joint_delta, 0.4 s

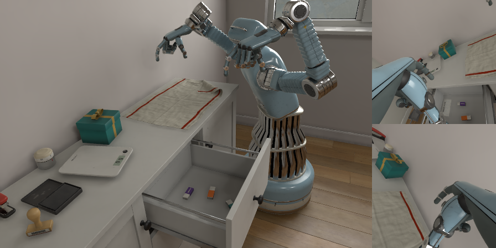R joints 150 42 -70 86 -101 98 -106, 618 75 455, 0 0 -100, 100 0 0, 73, tips 16 23 127, 16 155 127, 7 69 82, -10 64 77, -21 61 66. L joints -47 91 135 90 103 -106 6, 389 474 484, 0 0 -100, -100 0 0, 73, tips 16 -23 127, 16 -155 127, 7 -69 82, -9 -63 72, -20 -61 63. Torso joints 94. Camera 698 1405 806, -8 -88 -48, -99 13 -7

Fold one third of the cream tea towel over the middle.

R497503499505497497499487t500509501i500488500m500500499r500499495l501500497 L506497491510509506499486t500491502i500512500m500500500r500500500l500500501
